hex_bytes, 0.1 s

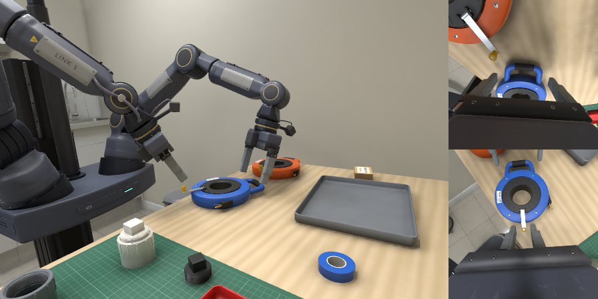R -123 193 613, 46 87 18, 36 0 -93, 30. L 67 227 688, -32 94 -12, 37 0 -93, 110. Camera 277, -1 22 98, 100 6 0

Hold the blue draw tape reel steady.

7DF80083F800800800BAC7FD80885E800800800000
